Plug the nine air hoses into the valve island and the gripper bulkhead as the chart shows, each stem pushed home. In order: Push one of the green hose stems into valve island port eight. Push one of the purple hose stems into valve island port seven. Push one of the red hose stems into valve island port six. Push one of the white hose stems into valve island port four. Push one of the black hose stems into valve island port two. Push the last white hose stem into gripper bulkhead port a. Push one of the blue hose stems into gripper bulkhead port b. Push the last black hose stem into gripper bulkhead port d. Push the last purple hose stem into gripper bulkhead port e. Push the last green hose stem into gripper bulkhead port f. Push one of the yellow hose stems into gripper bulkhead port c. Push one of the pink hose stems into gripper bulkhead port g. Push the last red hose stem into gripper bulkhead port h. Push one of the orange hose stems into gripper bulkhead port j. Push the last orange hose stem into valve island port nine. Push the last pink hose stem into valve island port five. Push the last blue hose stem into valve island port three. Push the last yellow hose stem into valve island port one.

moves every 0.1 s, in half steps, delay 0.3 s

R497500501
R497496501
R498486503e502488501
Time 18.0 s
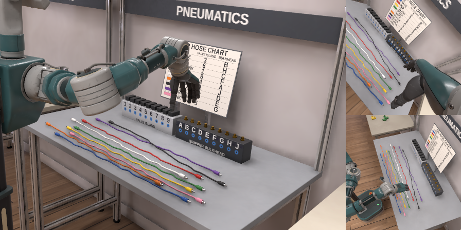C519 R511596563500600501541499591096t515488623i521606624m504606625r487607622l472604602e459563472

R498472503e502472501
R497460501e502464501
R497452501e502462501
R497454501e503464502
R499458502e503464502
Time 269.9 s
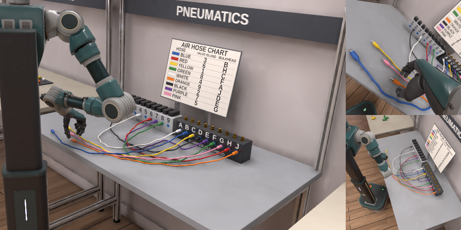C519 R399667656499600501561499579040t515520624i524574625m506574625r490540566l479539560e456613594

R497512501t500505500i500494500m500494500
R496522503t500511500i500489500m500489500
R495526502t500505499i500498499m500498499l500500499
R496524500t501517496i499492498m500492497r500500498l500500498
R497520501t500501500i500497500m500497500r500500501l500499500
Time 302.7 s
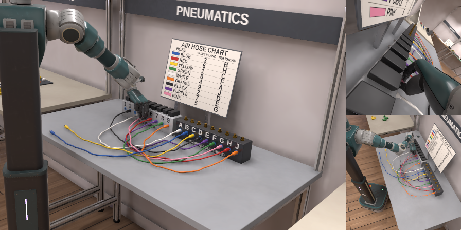C519 R469665721506600496573492432006t515537624i521559626m507557626r490542556l478542551e453600659

Re462524499
Re461522501
R493500492t505538480i499478490r500501500e458520502
R495500493t504533484i500481492m498483490r500500501l500499501e469514503
R497500494t502512495i501495497m499497496r500499504e484504507
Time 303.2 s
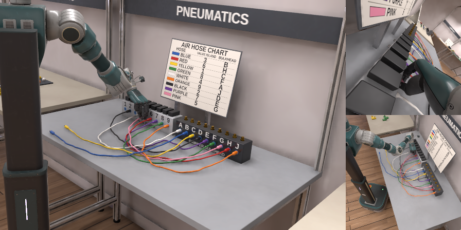C519 R469665721506600495573493432006t515537624i521559626m507557626r490542556l478542551e445607657

Rt500489500i501510499m500513499r500498509l501497505
R496500495t499482501i501514500m501515500r500498507l501498508
R493492492t499480500i500515500m500517500
R488480493502498501500t500489500i500508500m500508500r500500502e477512496
R484468489502496501500t500497500i500502500r500500502e429530495
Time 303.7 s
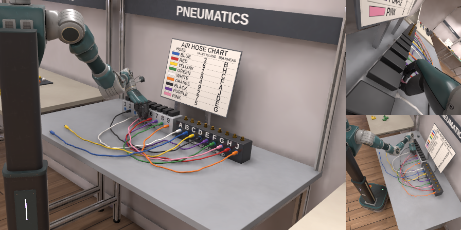C519 R469665720506600495573492432010t516536624i523562625m506560624r490541560l478540553e439610657

R474458476500494500500e396540490
R462454461498490499500t500501500i500499500m500499500e394540477
R452452446499482497500e403540457
R442456436498474499500e413538438
R434466429500464500500e432536421
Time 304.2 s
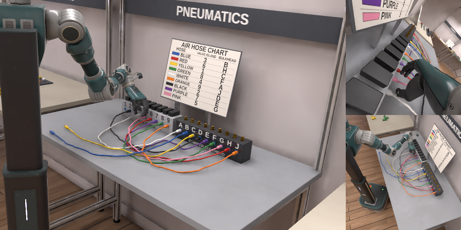C519 R465659718505600496575494434041t515519624i524575625m506575625r490540566l478539559e426616654

R430478429500458500500
R426490431499454502500e482530394
R423496432499452502500e504522390
R423498432499452502500e521514388
R422498431498454503500e524506392
